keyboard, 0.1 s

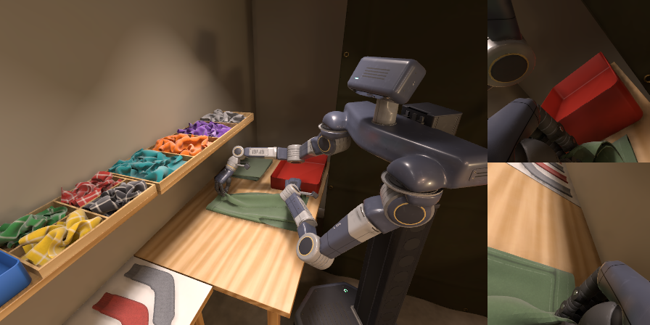R -155 748 1106, -10 99 -8, -76 -13 -64, 0, tips 14 36 125, 22 51 126, 3 51 127, -12 47 121, -28 49 109. L 228 730 1055, 14 87 48, -23 50 -84, 0, tips 15 -38 125, 21 -54 127, 1 -53 126, -13 -48 122, -27 -49 109. Base. Camera 801, -3 46 89, 100 6 0

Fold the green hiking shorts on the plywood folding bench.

R> a1 r1 s1
